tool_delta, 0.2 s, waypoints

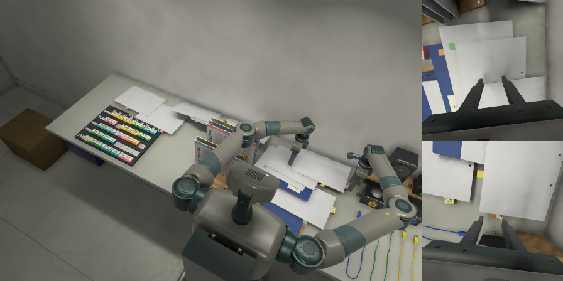R 768 1324 786, -6 99 -10, 51 12 85, 54. L 485 1331 954, -6 99 -10, 51 12 85, 54. Base. Camera 1387, 1 77 63, 100 -2 0

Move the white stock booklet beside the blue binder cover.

R504502526499501502500 L499502527500500501500 B500500500
